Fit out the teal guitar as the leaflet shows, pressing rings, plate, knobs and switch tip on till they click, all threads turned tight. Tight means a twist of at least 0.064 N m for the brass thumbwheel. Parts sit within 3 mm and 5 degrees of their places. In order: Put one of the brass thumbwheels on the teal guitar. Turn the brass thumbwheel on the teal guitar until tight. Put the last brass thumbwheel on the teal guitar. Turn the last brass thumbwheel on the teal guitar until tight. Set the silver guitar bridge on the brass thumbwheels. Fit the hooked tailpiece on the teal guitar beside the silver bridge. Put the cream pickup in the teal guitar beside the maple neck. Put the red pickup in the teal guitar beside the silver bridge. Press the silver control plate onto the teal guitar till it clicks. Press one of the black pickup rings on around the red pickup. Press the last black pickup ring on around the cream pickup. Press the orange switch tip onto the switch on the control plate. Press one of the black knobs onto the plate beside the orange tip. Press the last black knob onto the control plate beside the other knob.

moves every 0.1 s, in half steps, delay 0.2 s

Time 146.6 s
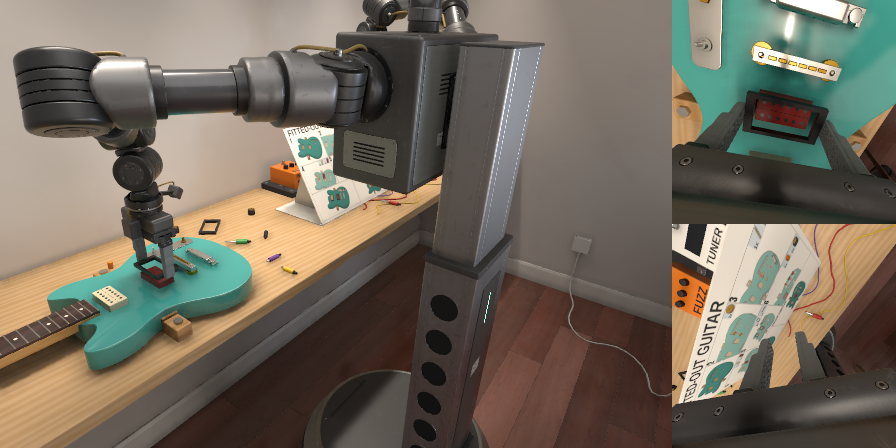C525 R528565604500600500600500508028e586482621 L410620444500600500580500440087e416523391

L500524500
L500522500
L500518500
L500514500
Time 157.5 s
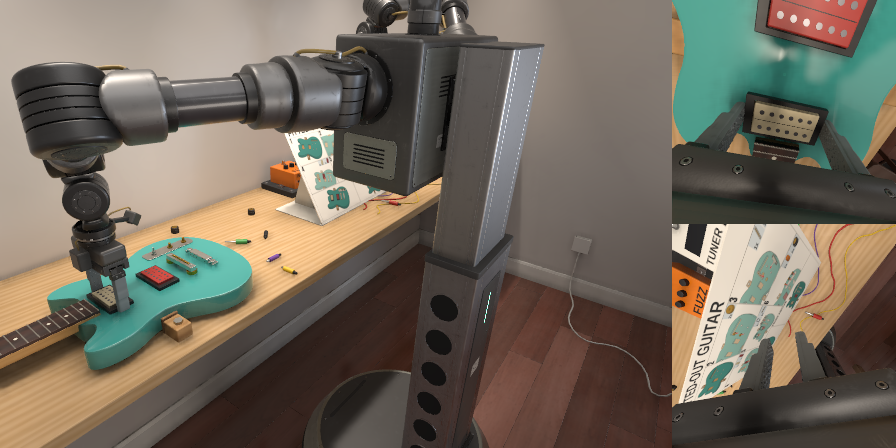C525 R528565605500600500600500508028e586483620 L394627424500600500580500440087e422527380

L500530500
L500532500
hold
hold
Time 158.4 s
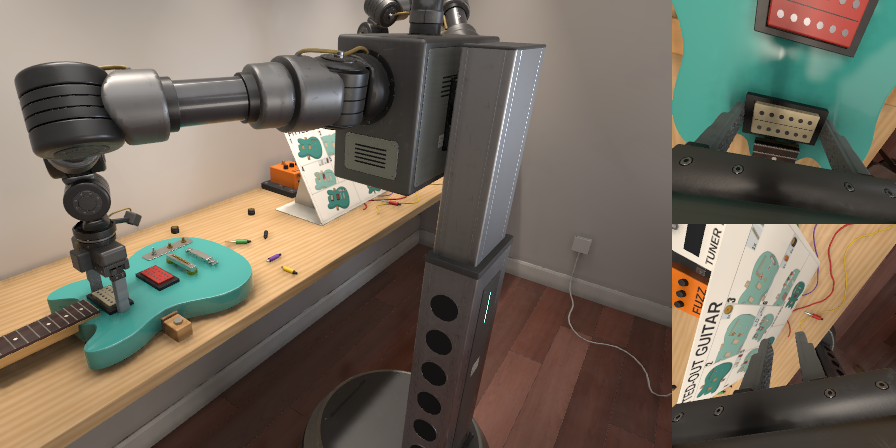C525 R528565605500600500600500508028e586483620 L394627424499600499580500440087e422527380

L501496502
hold
hold
L501496502501500497511
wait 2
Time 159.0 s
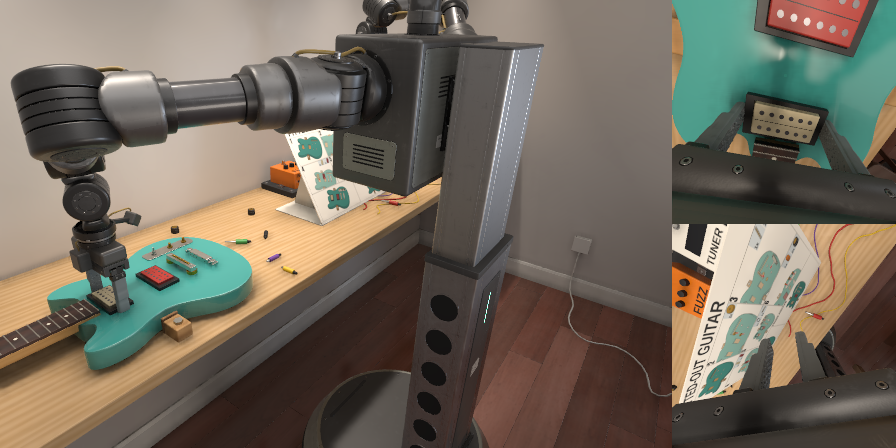C525 R528564604500600500600500508028e586483620 L394627424500600499580500440087e422527380

hold
hold
L502502499500500500500
L500492500
L500472500
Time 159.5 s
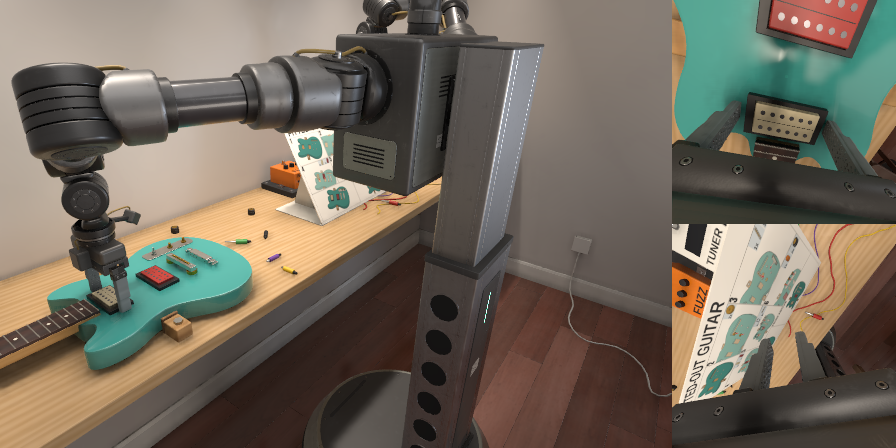C525 R528565605500600500600500508028e586483620 L394626425500600500580500440098e422527380

L495450512500500500460
L486436529500500500460
L472444553500500500460
L461470575500498500460
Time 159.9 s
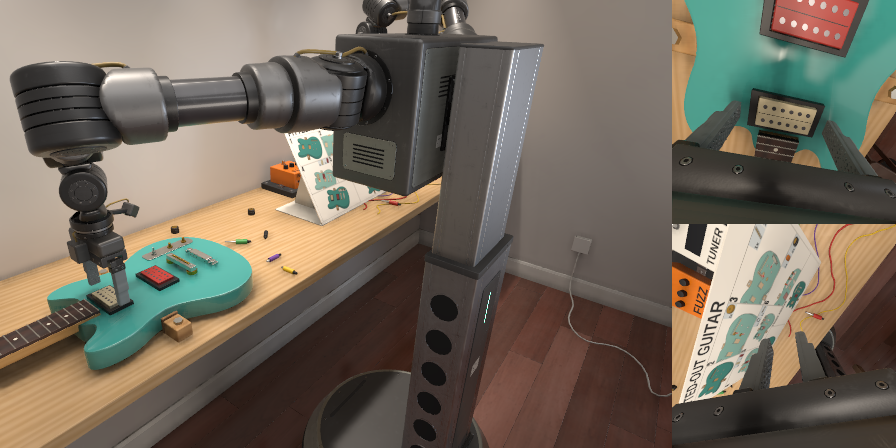C525 R528565604500600500600500508028e586483620 L394621426500600500580500440098e423526379

L452490588500498500460
L453500592499498498469
L455504590500498500500
L455504590501498502500e467494601
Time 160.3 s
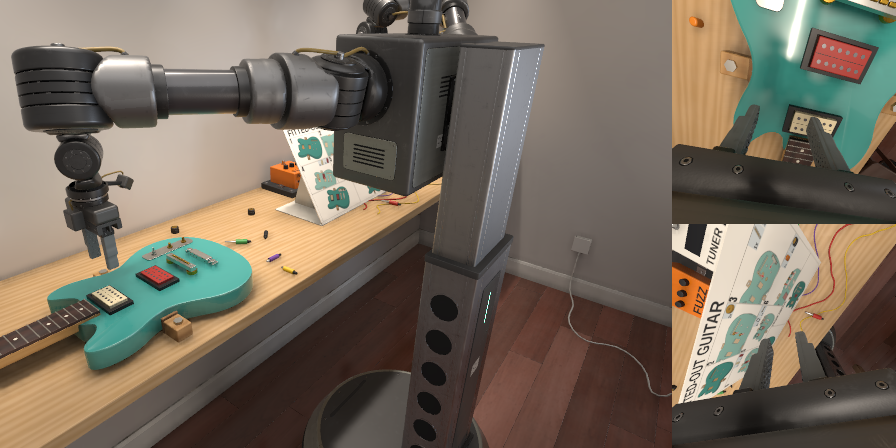C525 R528565604500600500600500508028e586483620 L386613440500600500581500441051e415522392

L454506588500496500500
L453506590
L458524580
L466548565501498502500
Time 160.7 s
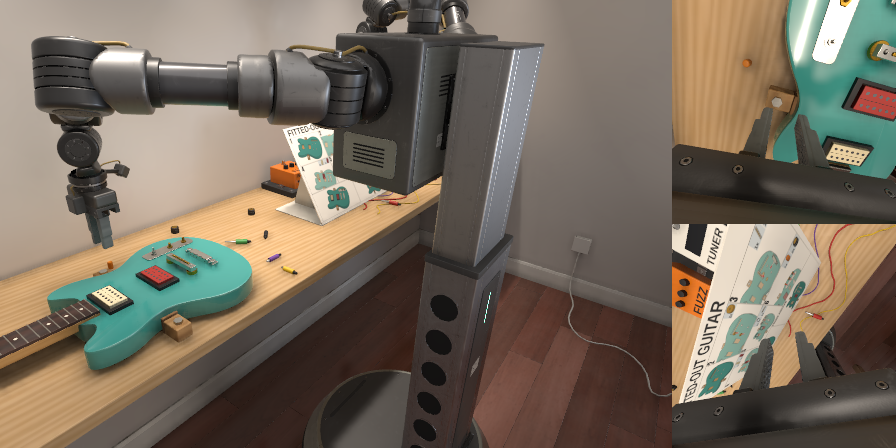C525 R528564604500600500600500508028e586482620 L376614460501600500582500443028e408521414

L479558540
L490552516
L497536503
hold
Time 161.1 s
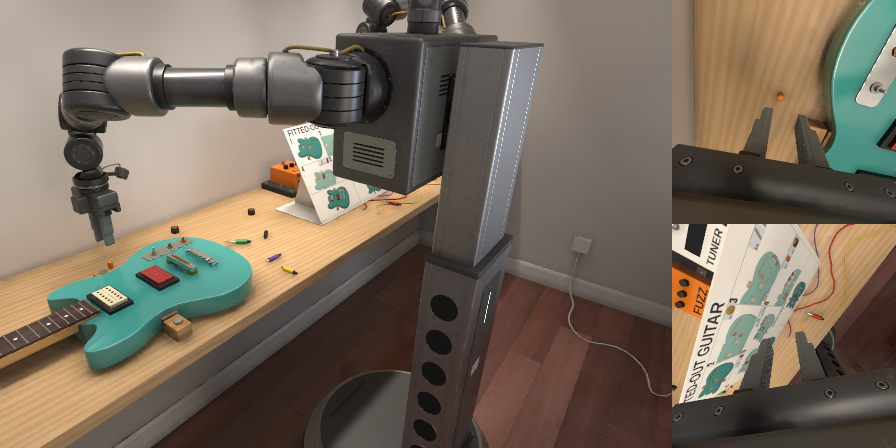C525 R528565605500600500600500508028e586483620 L369622474501600500583499444028e405527432

hold
hold
hold
L500516500
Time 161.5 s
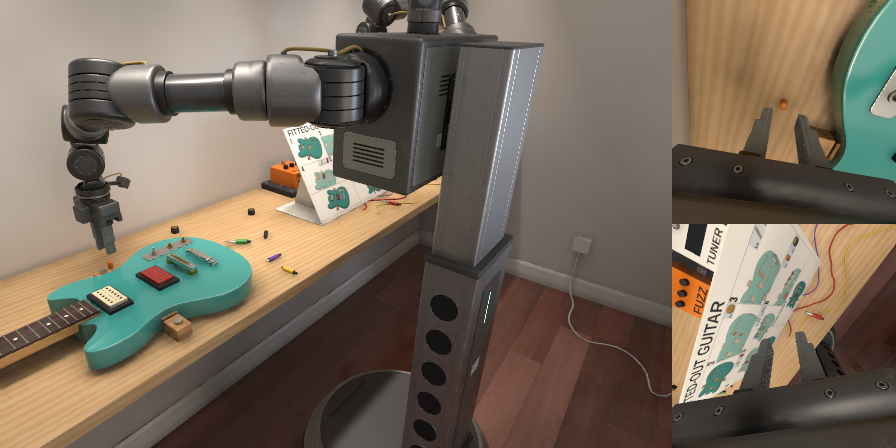C525 R528565604500600500600500508028e586483620 L369627474500600500583500444028e406530433

L500532500
L501540502
L501538502
L500534500
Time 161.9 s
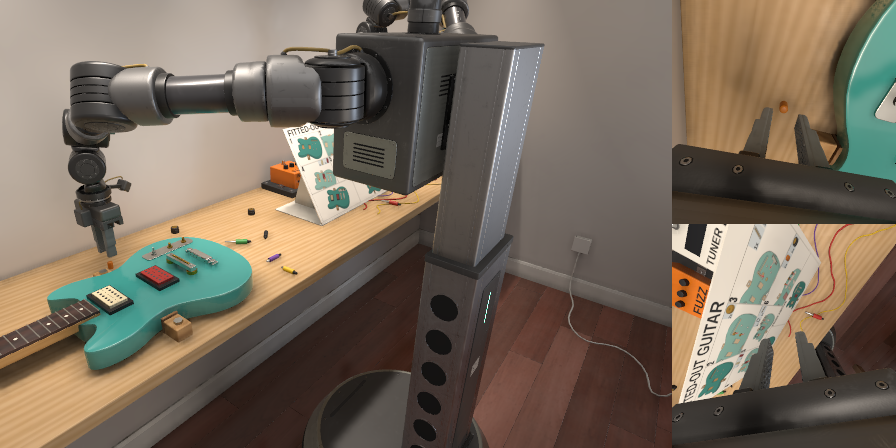C525 R528565604500600500600500508028e586483620 L369630474500600500583500444028e406533434

L500526500
L502514499
hold
L500500500
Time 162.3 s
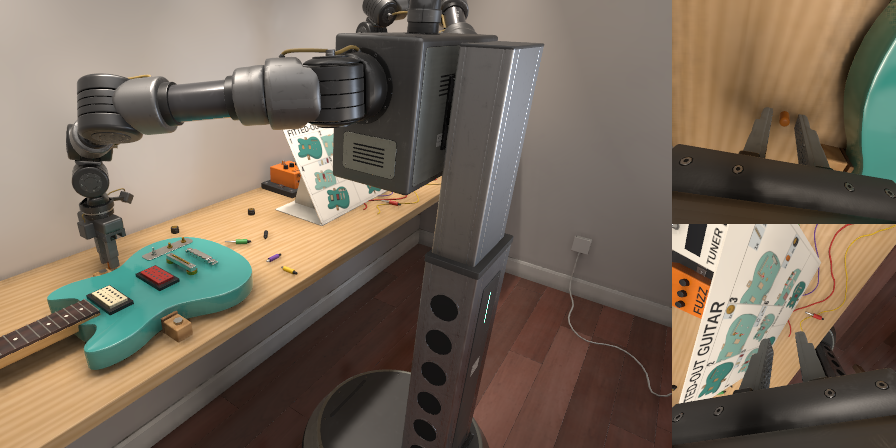C525 R528565605500600500600500508028e586483620 L369637475500600500583500444028e406537436

L500500500498500501472
hold
L500500500500500500500
hold
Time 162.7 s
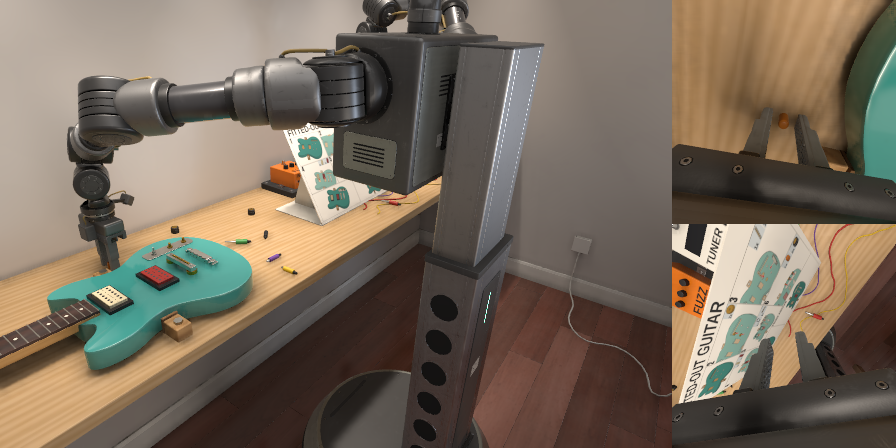C525 R528565604500600500600500508028e586483620 L369638475500600500583500444028e406538437

hold
hold
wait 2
L500480500
L500456500
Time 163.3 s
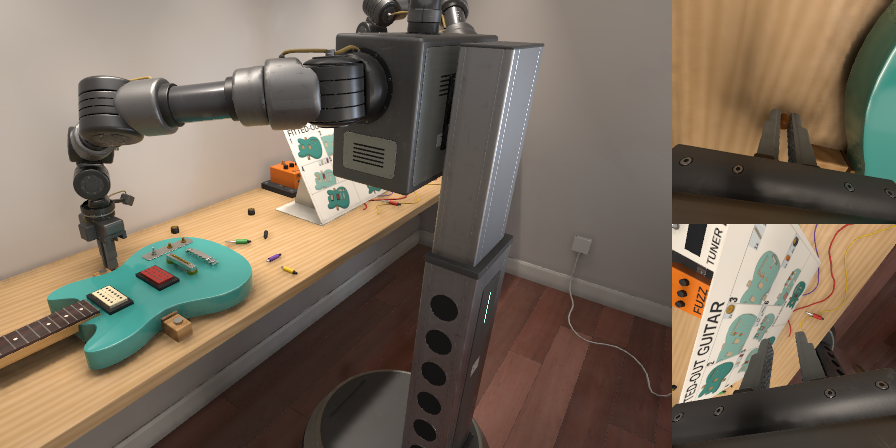C525 R528565605500600500600500508028e586483620 L369638475500600500583500444010e406538437

L502430499e497450482
L508414498e495438478
L528412495500502500500
L555424493
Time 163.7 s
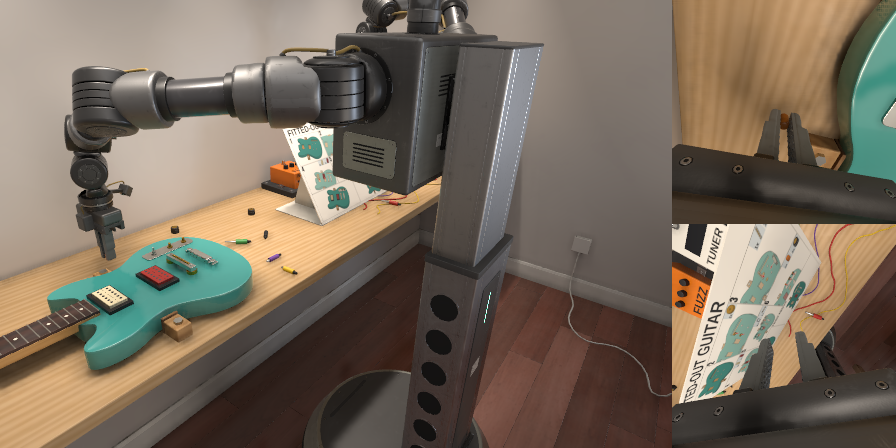C525 R528565605500600500600500508028e586483620 L369630475500600500583500444010e406532434

L576452489499504498500
L592478486499506498500
L598498486499506498500
L591508490499504498500
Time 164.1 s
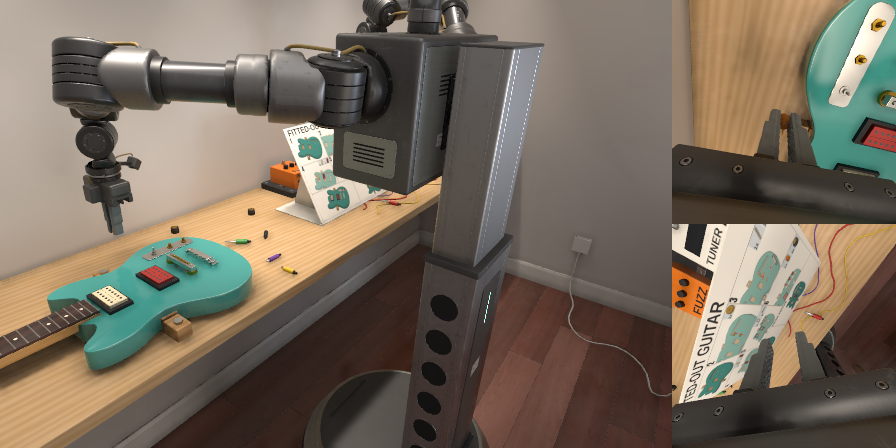C525 R528565605500600500600500508028e586483620 L379614473499600500582501442010e406522424

L563522493
L532532496499502498500
L510524499
hold
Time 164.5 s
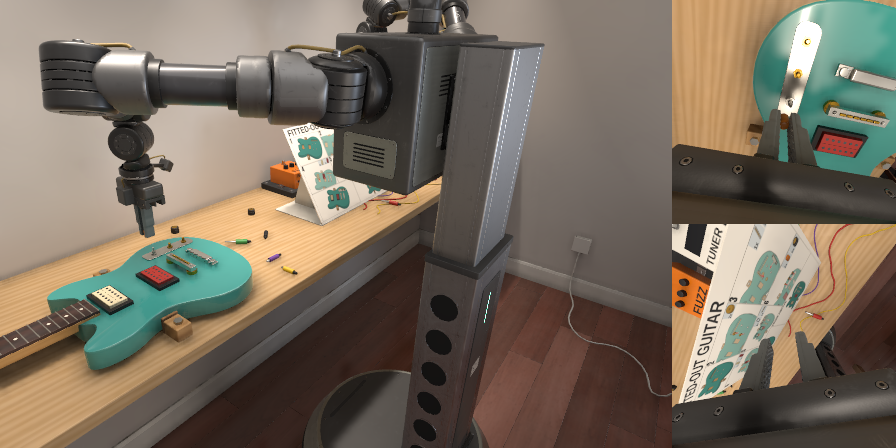C525 R528565604500600500600500508028e586483620 L397615471499600500580500440010e407523416

hold
hold
L502500499
hold
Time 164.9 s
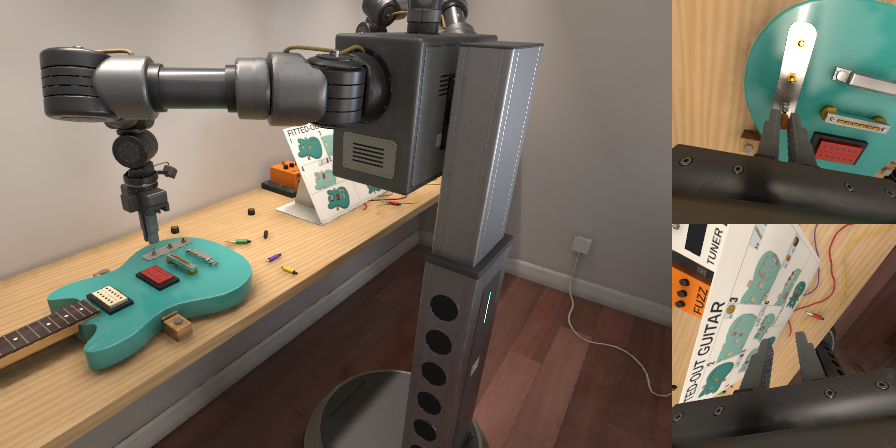C525 R528565605500600500600500508028e586483620 L398618471500600499579500439010e407525416

hold
hold
L502500499
hold
hold
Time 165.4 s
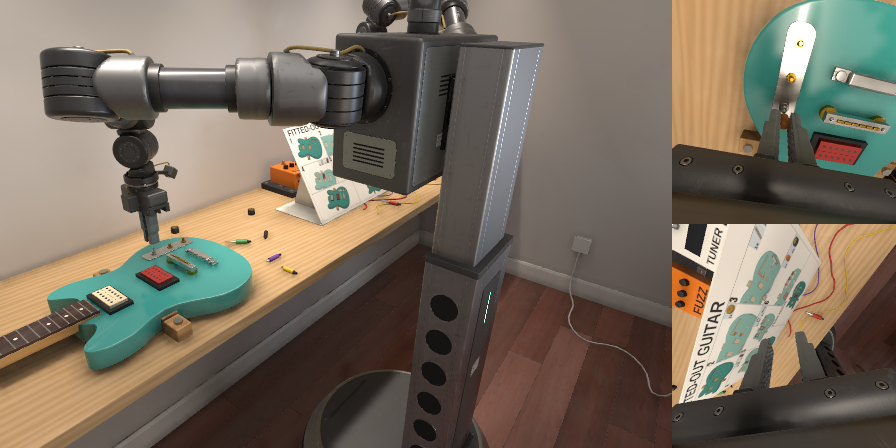C525 R528565605500600500600500508028e586483620 L398618470500600500579500439010e407525416

hold
L500508500
L499516498
L499518498503500501500
L500516500
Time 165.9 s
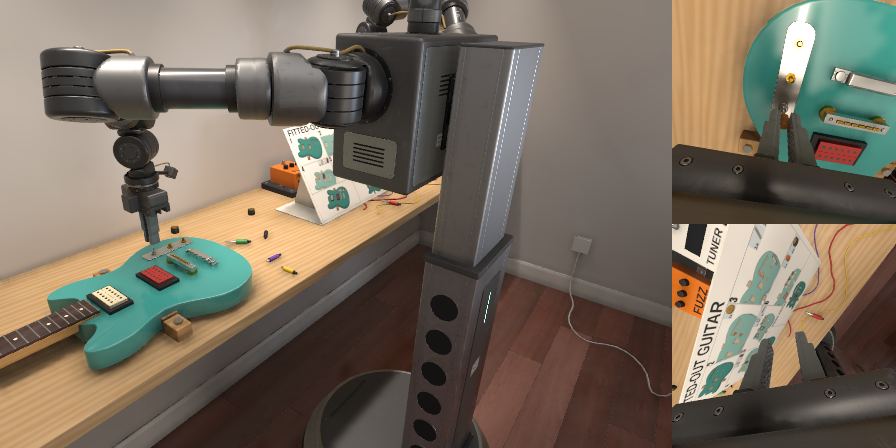C525 R528565605500600500600500508028e586483620 L399619470500600500579500439010e407525416

L500514500500500500500
L500516500
Le498500507
hold
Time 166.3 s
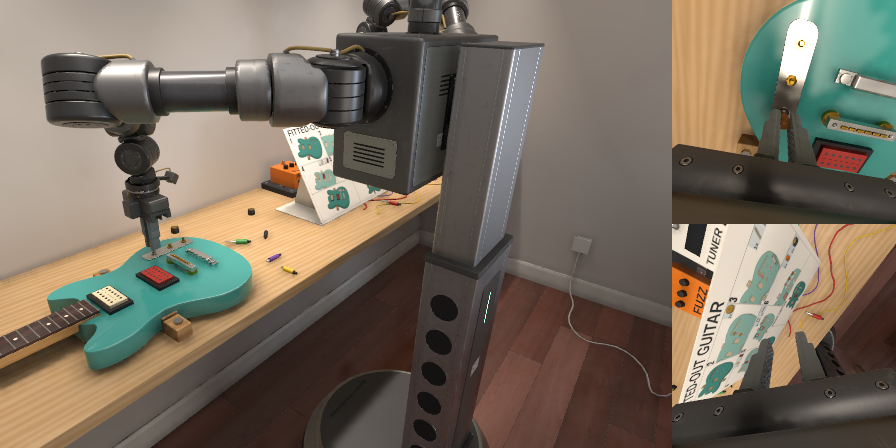C525 R528565604500600500600500508028e586482620 L398621470500600501580501439010e407527416

hold
hold
L499518498
L499526498
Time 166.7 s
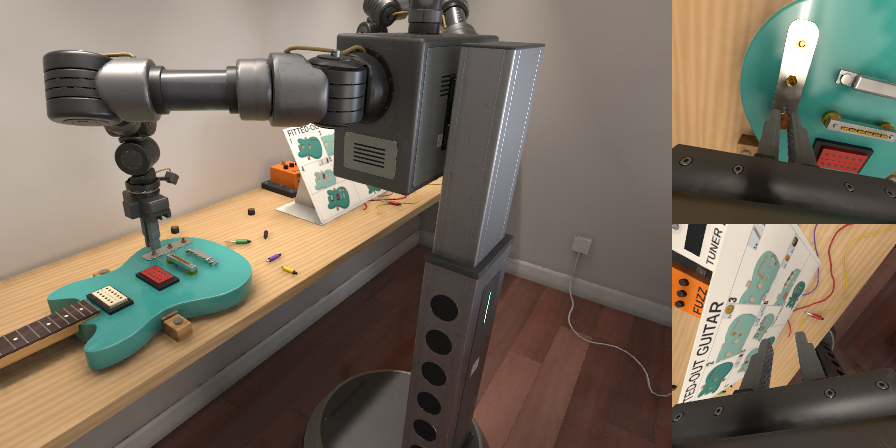C525 R528565604500600500600500508028e586483620 L398622471500600500579500439010e407526417

L499532498
L499536498
hold
hold
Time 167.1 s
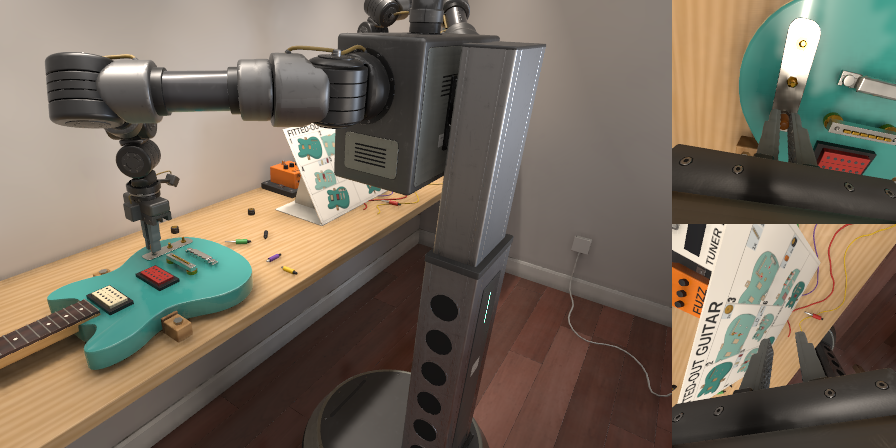C525 R528565604499600500600501508028e586483620 L398623471499600500580501439010e407527417

hold
L499518498
L499510498
L499502498
L499498498
L499496498
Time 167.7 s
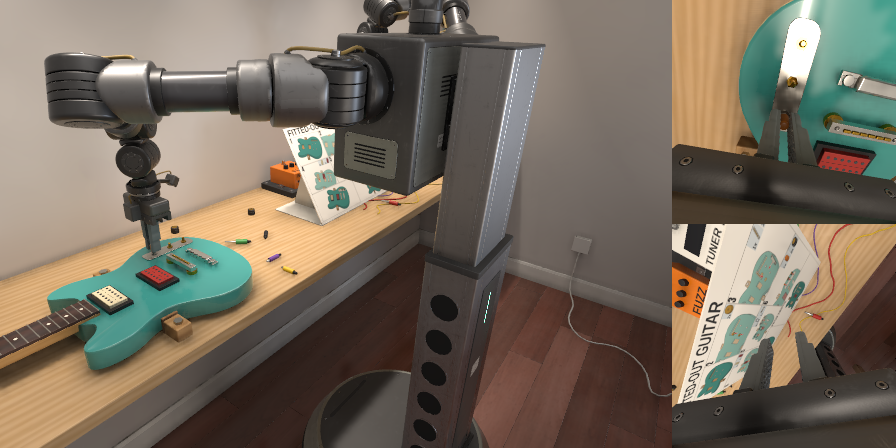C525 R528565605500600500600500508028e586483620 L398623471500600500579500439010e407527417

hold
hold
L500496500500500500512
hold
hold
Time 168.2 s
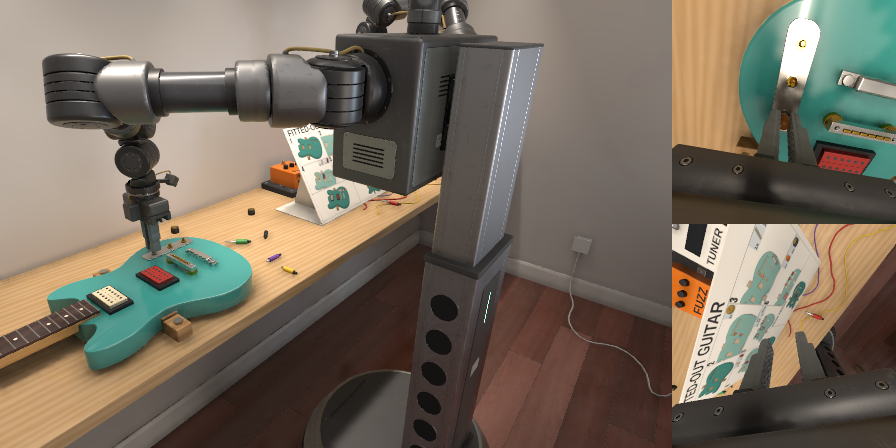C525 R528565605500600500600500508028e586483620 L398623471500600500579500439010e407527417

hold
L500490500
L501468502
L496454522500500500514
